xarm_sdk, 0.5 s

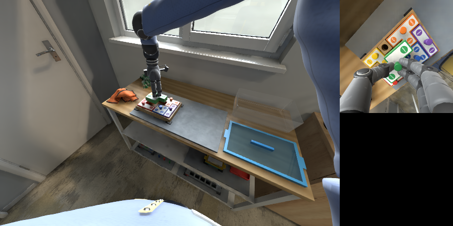R 681 250 126, -1 -1 -100, -86 -51 2, 8, tips 0 -15 176, 15 15 178, -15 14 178. Camera 135 20 544, 68 17 -71, 25 -97 0
arm.set_servo_cartesian([681.3, 250.0, 126.4, 179.0, -0.2, -59.4])
arm.set_gripper_position(42)
arm.move_thumb(0.0, -15.4, 176.0)
arm.move_index(15.2, 15.5, 177.7)
arm.move_middle(-15.2, 13.8, 177.9)

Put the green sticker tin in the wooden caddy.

arm.set_servo_cartesian([679.5, 256.7, 112.3, 179.0, -0.1, -59.3])
arm.set_gripper_position(0)
arm.move_thumb(0.0, -5.3, 171.9)
arm.move_index(15.2, 6.6, 174.7)
arm.move_middle(-15.2, 5.7, 174.7)
